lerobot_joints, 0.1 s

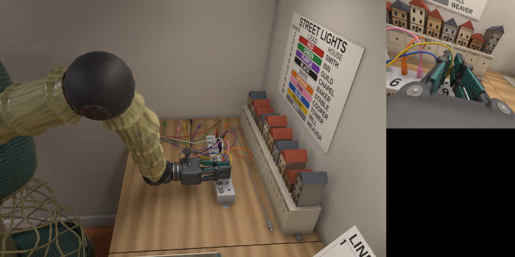R joints 122 31 16 121 -3 87 151, 808 -322 95, 97 -25 -1, -25 -97 -1, 9. Torso joints 556. Base. Camera 483 -939 718, 27 79 -55, 95 -32 1
{"j1.pos": 122.0, "j2.pos": 30.6, "j3.pos": 16.1, "j4.pos": 121.1, "j5.pos": -2.9, "j6.pos": 87.4, "j7.pos": 150.7, "grip.pos": 8, "t1.pos": 556.4, "forward.pos": 0.0, "left.pos": 0.0, "turn_left.pos": 0.0}

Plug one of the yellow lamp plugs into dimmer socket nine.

{"j1.pos": 121.3, "j2.pos": 30.7, "j3.pos": 15.9, "j4.pos": 120.8, "j5.pos": -3.7, "j6.pos": 88.1, "j7.pos": 151.0, "grip.pos": 0, "t1.pos": 556.4, "forward.pos": 0.0, "left.pos": 0.0, "turn_left.pos": 0.0}
